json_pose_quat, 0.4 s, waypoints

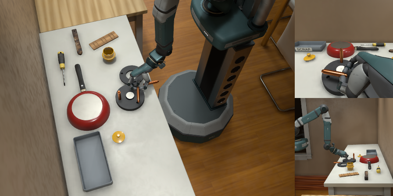R 519 164 44, 28 58 -76, 91 -42 1, 1, tips 17 35 106, 19 58 108, 7 44 68. Base. Camera 793 875 1293, -21 -46 -87, -92 39 2
{"arm": {"position": [0.519, 0.164, 0.044], "rotation": [0.182, -0.790, -0.505, -0.295], "gripper": 0.001, "thumb": [0.017, 0.035, 0.106], "index": [0.019, 0.058, 0.108], "middle": [0.007, 0.044, 0.068]}, "base": [0.000, 0.000, 0.000]}

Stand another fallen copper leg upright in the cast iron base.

{"arm": {"position": [0.522, 0.171, 0.078], "rotation": [0.104, -0.746, -0.607, -0.253], "gripper": 0.000, "thumb": [0.020, 0.051, 0.096], "index": [0.022, 0.041, 0.097], "middle": [0.007, 0.044, 0.064]}}
